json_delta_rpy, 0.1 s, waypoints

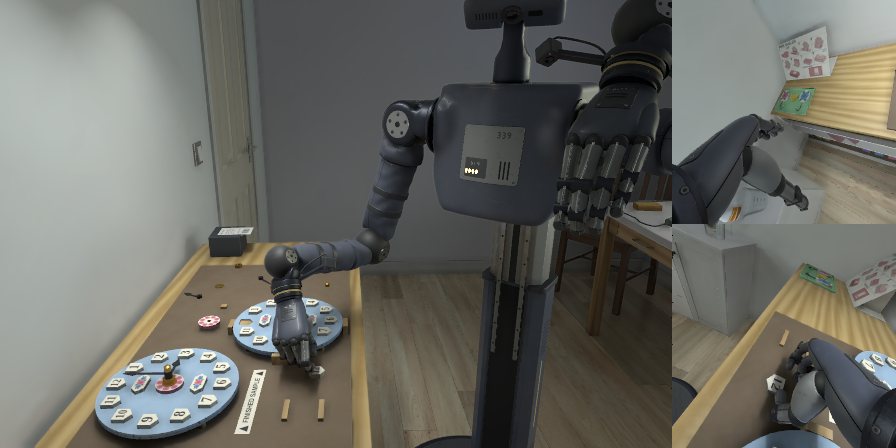R 451 -196 40, -18 23 -96, 78 63 1, 19, tips 17 23 107, 17 71 108, 6 44 74, -10 40 66, -22 39 59. L 476 268 456, 0 0 -100, -100 0 0, 96, tips 15 12 123, 21 -106 124, 4 -106 125, -12 -107 122, -28 -104 102. Base. Camera 1042 403 607, -71 -64 -30, -66 75 -2

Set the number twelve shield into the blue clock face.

{"right": {"position": {"x": -0.1, "y": -1.4, "z": -16.1}, "rotation": {"roll": -0.5, "pitch": 0.0, "yaw": 0.0}, "thumb": {"thumb_x": -0.1, "thumb_y": 0.0, "thumb_z": 0.0}, "middle": {"middle_x": 0.0, "middle_y": 0.0, "middle_z": 0.1}, "ring": {"ring_x": 0.0, "ring_y": 0.0, "ring_z": 0.1}, "little": {"little_x": 0.0, "little_y": -0.2, "little_z": 0.1}}, "left": {"position": {"x": -0.1, "y": -0.3, "z": 0.1}}}
